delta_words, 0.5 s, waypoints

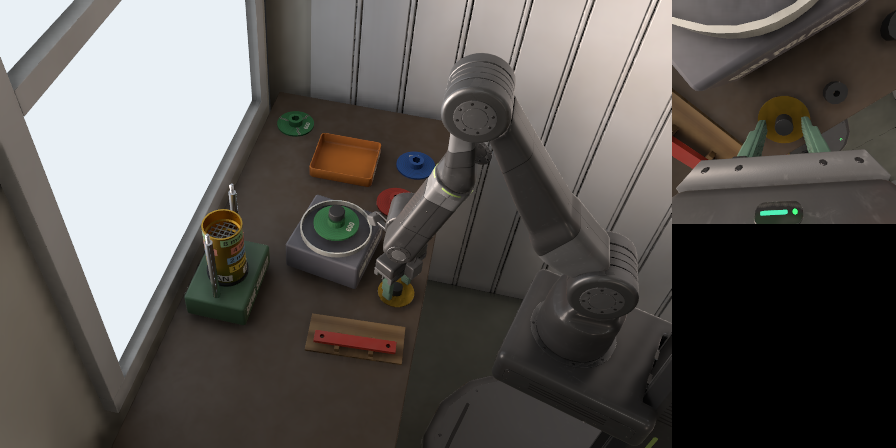R 173 1221 905, 0 100 0, 71 0 70, 50. Camera 1250, 2 75 66, 100 -3 0

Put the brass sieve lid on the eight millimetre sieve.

R down 6 tipaway 0 close 38
